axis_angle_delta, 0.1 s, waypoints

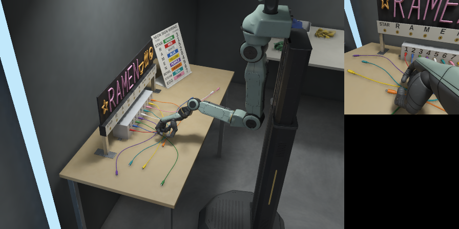R 516 3 891, 16 46 -87, 96 -27 4, 6, tips 23 39 129, 24 75 131, 8 53 90, -14 48 80. Base. Camera 230 1709 2305, 11 -80 -59, -99 -14 0

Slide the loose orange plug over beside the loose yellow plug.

position: 0.0 0.3 -1.1; rotation: -0.85 0.36 -0.37 0.4; gripper: 0.6; thumb: 0.0 -0.1 0.0; index: 0.0 -0.1 0.0; middle: 0.0 0.0 -0.1; ring: 0.0 0.0 0.0
base: 0.0 0.0 0.0
